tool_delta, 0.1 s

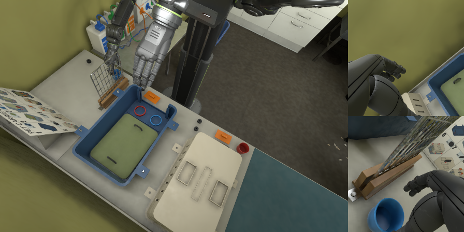R -254 822 712, 0 100 0, -27 0 -96, 74, tips 13 -4 104, 20 83 106, 6 82 105, -8 33 56, -18 32 50. L -25 346 307, 0 100 0, 51 0 86, 81, tips 13 10 103, 18 -89 104, 3 -90 105, -11 -90 102, -24 -88 86. Base. Camera 903, 11 89 45, 99 -12 0

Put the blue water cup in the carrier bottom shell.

R500500503500500500499m500500500r499500499l500500500 L500500500500500500500 B500500500
